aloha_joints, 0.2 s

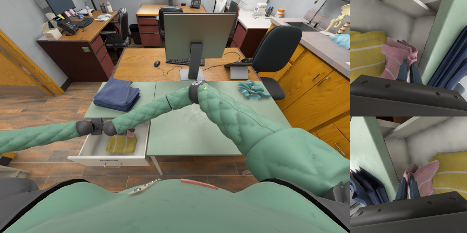R joints 69 -9 -111 92 33 -88 24, 570 346 786, 59 0 -81, -81 0 -59, 8. L joints 50 84 -94 122 16 -39 -12, 570 505 785, 59 -1 -81, 81 0 59, 8. Torso joints 762. Base. Head 0 54. Camera 133 9 1510, 58 -1 -82, 0 -100 1
[0.875, 1.465, -1.638, 2.124, 0.277, -0.674, -0.217, 0.08, 1.204, -0.159, -1.944, 1.609, 0.579, -1.530, 0.425, 0.07, 0.762, 0.000, 0.000, 0.000, -0.002, 0.949]

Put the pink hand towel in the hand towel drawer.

[0.810, 1.420, -1.626, 2.069, 0.012, -0.654, -0.012, 0.04, 1.191, -0.182, -2.009, 1.556, 0.474, -1.524, 0.471, 0.04, 0.761, 0.000, 0.000, 0.000, -0.002, 0.949]
